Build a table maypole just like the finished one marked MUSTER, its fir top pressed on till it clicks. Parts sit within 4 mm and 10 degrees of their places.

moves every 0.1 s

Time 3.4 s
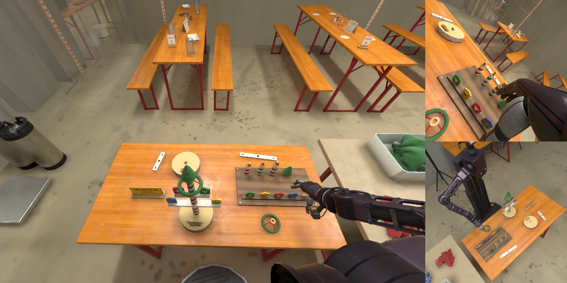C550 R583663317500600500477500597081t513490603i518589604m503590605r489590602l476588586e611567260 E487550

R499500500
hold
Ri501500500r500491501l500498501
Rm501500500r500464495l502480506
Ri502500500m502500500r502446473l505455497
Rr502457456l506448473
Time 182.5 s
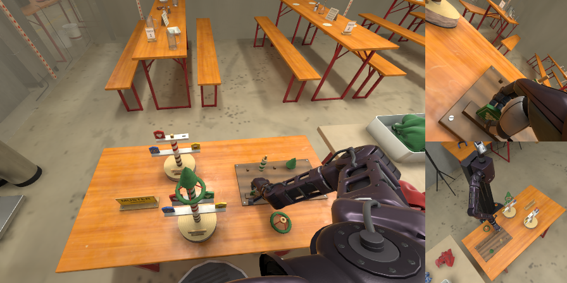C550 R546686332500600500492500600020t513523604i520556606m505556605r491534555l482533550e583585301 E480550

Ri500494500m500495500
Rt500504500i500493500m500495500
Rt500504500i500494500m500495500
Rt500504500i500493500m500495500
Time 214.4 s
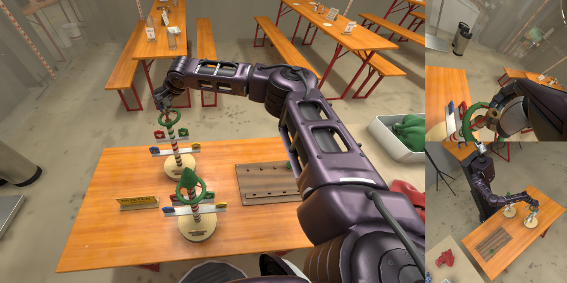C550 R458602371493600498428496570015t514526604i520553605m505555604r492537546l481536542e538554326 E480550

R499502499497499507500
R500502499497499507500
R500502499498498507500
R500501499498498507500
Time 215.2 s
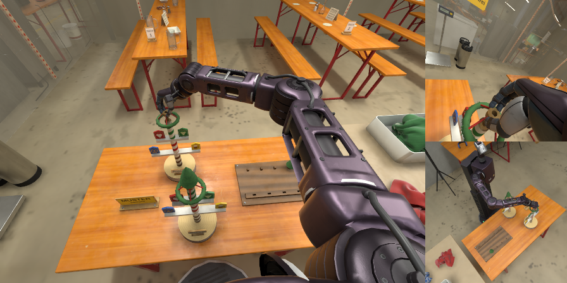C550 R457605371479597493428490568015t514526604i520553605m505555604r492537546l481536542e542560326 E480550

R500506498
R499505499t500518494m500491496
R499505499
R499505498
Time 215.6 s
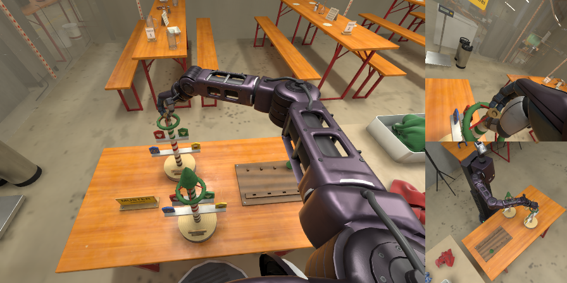C550 R457607371479597492428490568015t513526604i520553605m505555604r492537546l481536542e542561326 E480550

R500506498
R500506499
R500506499
R499505499
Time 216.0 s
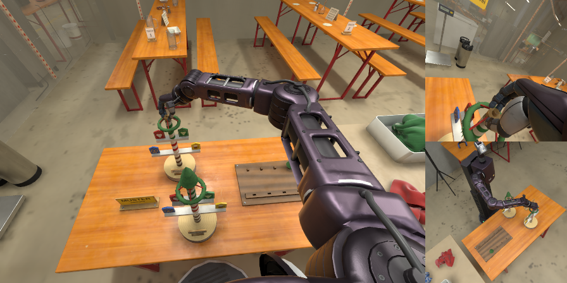C550 R458610371479597492428490568015t512526604i520553605m505555605r492537546l481536542e542562325 E480550

R499505498
R499505498
R499504498
Rt501519493i499492497m500490496
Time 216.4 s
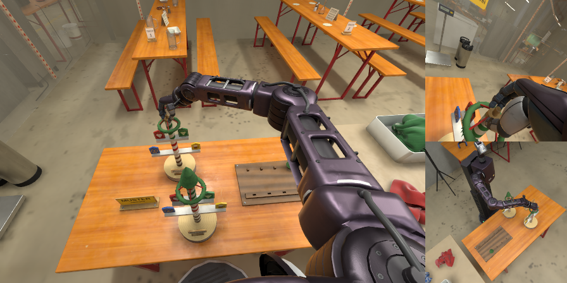C550 R457611371479597493428489568015t512526604i520553605m505555604r492537546l481536542e542563326 E480550

Rt502522491i498490497m500488495
Rt502525489i498489496m500487494
Rt503526488i498488496m499486494
R500500499i498488495
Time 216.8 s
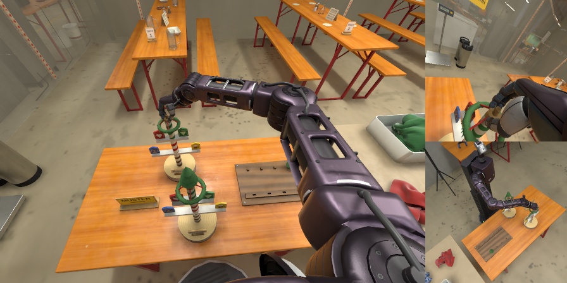C550 R457611371479597493428489568014t513527604i520553605m506555604r492537546l481536542e542563326 E480550

hold
hold
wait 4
R499502499
hold
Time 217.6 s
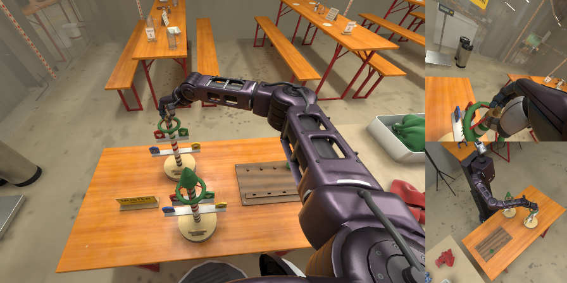C550 R457611371479597493428489568014t513527603i519553604m505555605r492537546l481536542e542563326 E480550

hold
R500502499
hold
hold
R499500499500500500500
hold
hold
hold
R499499499
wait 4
R500500498t501513495i499494498m500492497
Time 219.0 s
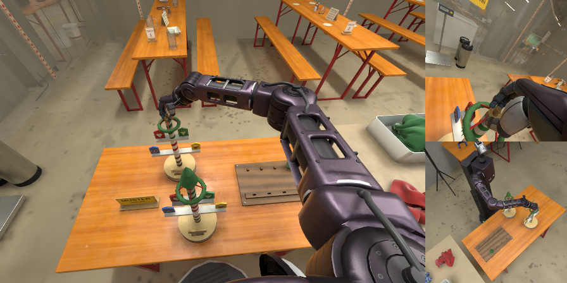C550 R457611371479597493428489568014t513527603i519553604m505555605r492537546l481536542e542563325 E480550

R500502498t500499500i500499500m500499500
R500503498500500499500t500498500i500502500m500502500
Rt500497500i500504500m500505500
Rt500490500i500511500m500510500r500500501l500499502
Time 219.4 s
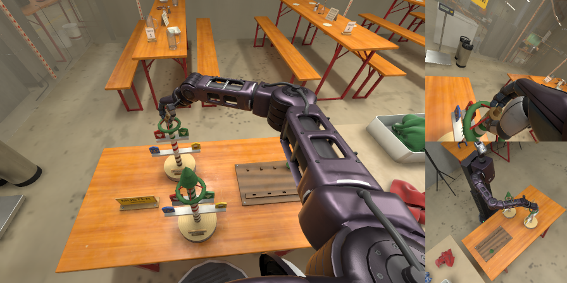C550 R458612371479598493428490568022t512523604i519556604m505558605r492537546l481536542e541564326 E480550

Rt500488500i500512500r500497503
R499499498t500491501i501508501m500505501r500499504l501498505
Rt500497501i501502501r500498506l501498505
hold
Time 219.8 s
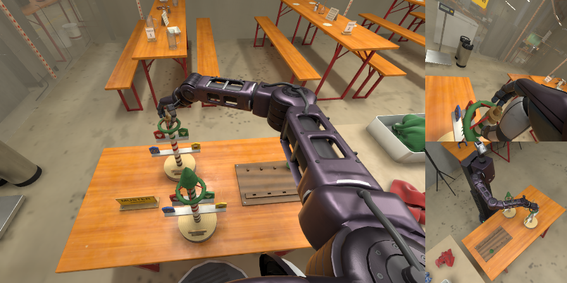C550 R458612371479598493427490568040t512513605i520566605m505565606r492534552l482533548e541564325 E480550

Rm501499500r500500503l500500502
R500494499t500489500i500511500m501511500r500500502l500500501
R500484499r500500502l500500501
R508475500500502500500
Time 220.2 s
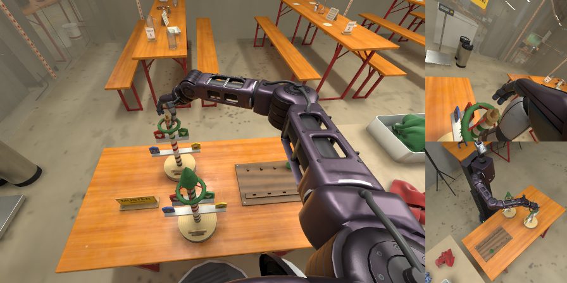C550 R458608371479598493428490568057t512505605i520575606m506574606r492534555l482533549e542562325 E480550

R524473503500506499500l500500501
R540482505500508498500
R551496507500509498500
R556510507499509497500e540498490
